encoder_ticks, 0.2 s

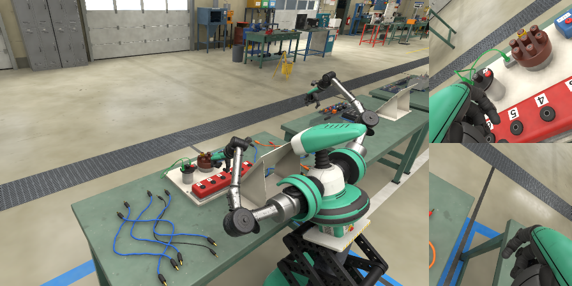R joints 11 123 38 72 108 -95 13, 517 -470 308, -16 -1 -99, 96 -22 -16, 40, tips 15 8 118, 15 84 119, 6 43 75, -10 40 66, -21 39 60. L joints 100 87 -39 127 86 -96 45, 467 329 165, 0 -1 -100, -99 -15 0, 10, tips 18 -29 106, 17 -65 108, 6 -44 74, -10 -40 66, -21 -39 60. Torso joints 78. Base. Camera -342 1066 917, 67 -57 -48, -63 -77 4
2178,3452,2483,2864,3277,971,2194,40,15,8,118,15,84,119,6,43,75,-10,40,66,-21,39,60,3189,3040,1599,3491,3028,954,2564,10,18,-29,106,17,-65,108,6,-44,74,-10,-40,66,-21,-39,60,78,0,0,2048

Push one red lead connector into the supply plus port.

2145,3434,2499,2882,3345,940,2126,27,16,19,107,16,74,108,6,43,75,-10,40,66,-21,39,59,3189,3040,1599,3491,3028,954,2564,10,17,-29,106,18,-65,107,6,-44,74,-10,-40,66,-21,-39,59,78,0,0,2048
